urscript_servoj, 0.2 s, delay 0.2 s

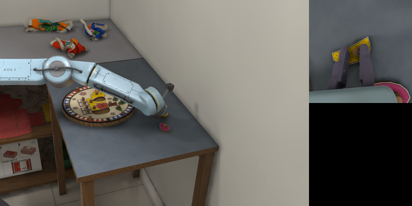R joints 12 83 -42 33 72 83 61, 831 -172 26, 54 52 -66, 68 -73 -1, 18. Torso joints 495. Base. Camera 292 -1278 831, 35 77 -53, 92 -38 6
servoj([0.2168, 1.4544, -0.7346, 0.5739, 1.2551, 1.4465, 1.0587])
rq_move(190)
set_torso([0.495])
set_base([0.000, 0.000, 0.0000])

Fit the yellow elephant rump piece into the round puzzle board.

servoj([0.2170, 1.4537, -0.7341, 0.5770, 1.2549, 1.4473, 1.0556])
rq_move(254)
